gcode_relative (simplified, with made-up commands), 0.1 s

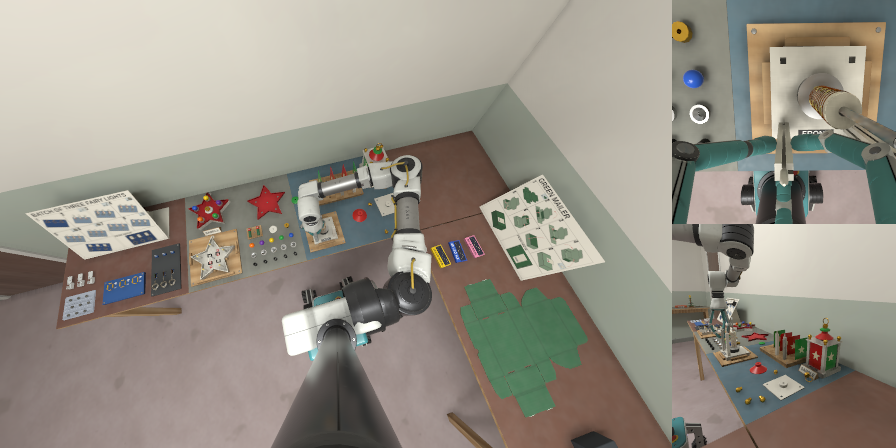R 392 -20 115, 1 0 -100, -52 -86 0, 14, tips 0 -14 199, 13 7 199, -10 6 199. Base. Camera 38 -21 1145, 35 -10 -93, -28 -96 0

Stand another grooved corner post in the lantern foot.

G91 G1 X0.0 Y0.0 Z0.0 A0.0 B0.0 C0.0 S17.5
M100 (thumb) 0.0 -1.1 0.1
M100 (index) 2.1 1.1 0.2
M100 (middle) -1.5 1.0 0.2
